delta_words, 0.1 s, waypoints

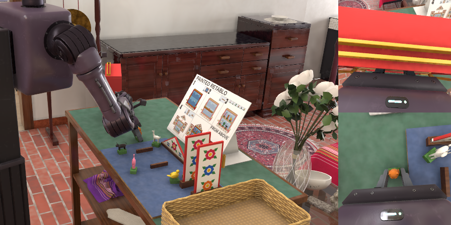R -103 807 1713, 37 91 20, 47 0 -88, 33. L -263 671 1997, 65 75 8, 13 0 -99, 41. Base. Camera 825, 2 37 93, 100 -4 0

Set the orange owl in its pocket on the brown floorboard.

R tipaway 0 open 17 L right 0 open 10 B500500500
